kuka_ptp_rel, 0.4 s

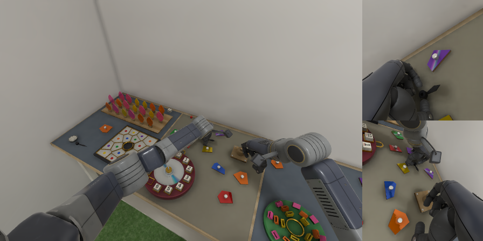R joints 53 45 -66 105 43 -81 5, 504 -200 887, 0 1 -100, 91 42 0, 18, tips 16 24 106, 17 70 108, 6 43 74, -10 40 66, -21 39 60. L joints -8 61 -55 33 23 -46 38, 697 -49 778, 7 -1 -100, -99 16 -7, 14, tips 17 -26 106, 18 -67 108, 6 -44 75, -10 -40 66, -22 -39 60. Torso joints 541. Base. Camera 117 -15 1412, 74 12 -66, 14 -99 -2

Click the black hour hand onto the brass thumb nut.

R: PTP_REL {A1 -0.05, A2 0.03, A3 0.02, A4 -0.10, A5 0.03, A6 0.03, A7 -0.02}
R: GRIP(18.9)
L: PTP_REL {A1 -0.07, A2 0.05, A3 0.03, A4 -0.18, A5 0.07, A6 0.07, A7 -0.07}
L: GRIP(7.6)
L: SET_thumb({thumb_x 0.9, thumb_y -4.3, thumb_z 0.6})
L: SET_index({index_x 0.0, index_y 4.6, index_z -0.1})
